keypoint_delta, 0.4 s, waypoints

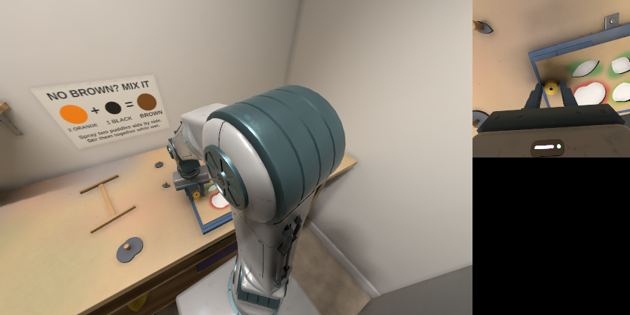R -150 491 361, 0 100 1, 95 -1 32, 36. Base. Head -31 40. Camera 533, 0 65 76, 100 0 0

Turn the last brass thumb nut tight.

R500500500534500512466500488 B500500500
